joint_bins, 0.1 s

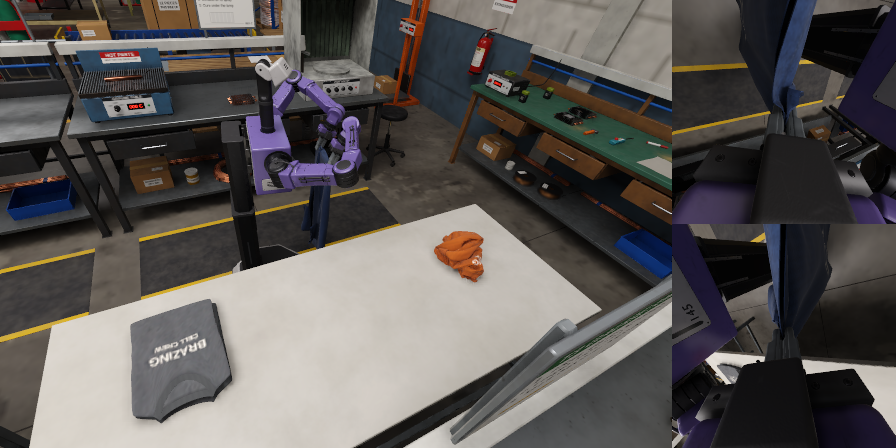R joints 108 39 90 112 -3 -128 32, 335 -94 1069, -43 -1 -90, 90 2 -43, 4. L joints 133 40 60 118 109 105 120, 325 122 1041, -42 -1 -91, -91 -1 42, 8. Torso joints 728. Base. Camera -70 -1396 1909, 25 70 -67, 96 -27 7

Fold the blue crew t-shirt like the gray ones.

128 128 128 128 128 128 128 0 128 128 128 128 128 128 128 20 128 129 128 118
